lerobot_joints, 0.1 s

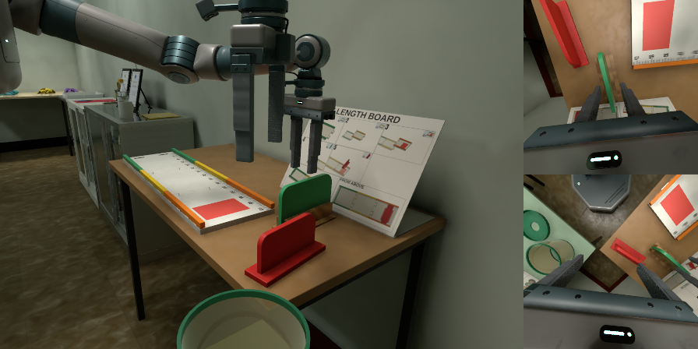R joints 88 59 -90 131 -92 90 -58, 458 -281 267, 0 0 -100, 76 65 0, 128. L joints 68 -6 -69 57 59 -97 65, 676 -104 154, -2 1 -100, -15 99 1, 46. Torso joints 826. Base. Camera 204 -731 383, 47 83 -31, 87 -49 1
{"right_j1.pos": 88.0, "right_j2.pos": 58.7, "right_j3.pos": -90.0, "right_j4.pos": 131.1, "right_j5.pos": -92.0, "right_j6.pos": 89.6, "right_j7.pos": -58.5, "right_grip.pos": 100, "left_j1.pos": 68.2, "left_j2.pos": -6.1, "left_j3.pos": -68.8, "left_j4.pos": 56.7, "left_j5.pos": 59.3, "left_j6.pos": -96.9, "left_j7.pos": 65.4, "left_grip.pos": 36, "t1.pos": 826.4, "forward.pos": 0.0, "left.pos": 0.0, "turn_left.pos": 0.0}

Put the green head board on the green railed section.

{"right_j1.pos": 88.1, "right_j2.pos": 58.6, "right_j3.pos": -90.0, "right_j4.pos": 131.2, "right_j5.pos": -92.0, "right_j6.pos": 89.7, "right_j7.pos": -58.3, "right_grip.pos": 100, "left_j1.pos": 68.4, "left_j2.pos": -7.7, "left_j3.pos": -68.4, "left_j4.pos": 53.2, "left_j5.pos": 57.8, "left_j6.pos": -94.9, "left_j7.pos": 67.2, "left_grip.pos": 36, "t1.pos": 826.4, "forward.pos": 0.0, "left.pos": 0.0, "turn_left.pos": 0.0}
